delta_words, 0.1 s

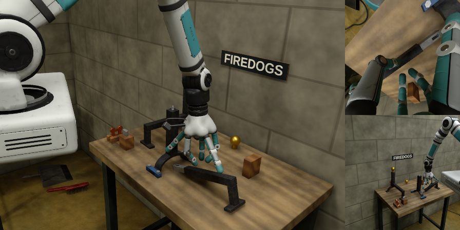R 100 490 826, 10 99 -11, 75 0 66, 28, tips 0 -22 147, 113 -37 129, 13 18 147, -13 18 146, -113 -37 129. Base. Camera 582, 1 38 92, 100 -3 0

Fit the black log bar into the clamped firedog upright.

R right 6 up 3 near 10 tipnear 4 tipright 3 open 19t500490500i500500500m505508499r494508500l500500500 B500500500
